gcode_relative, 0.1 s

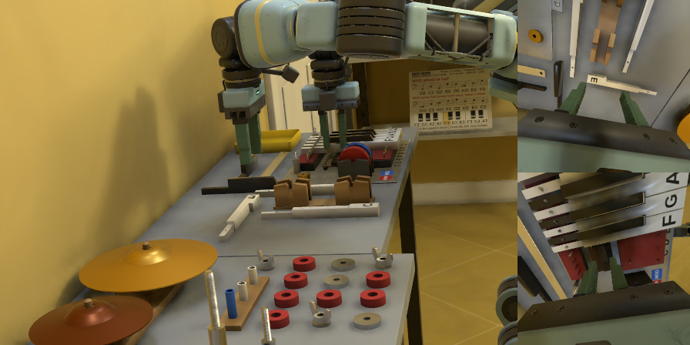R 468 25 49, 1 0 -100, -100 0 -1, 23. L 570 296 106, 1 0 -100, -1 100 0, 62. Base. Camera 146 1732 468, 27 -93 -26, -96 -25 -11

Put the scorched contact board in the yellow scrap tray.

T1 G91 G1 X0.0 Y0.0 Z-7.3
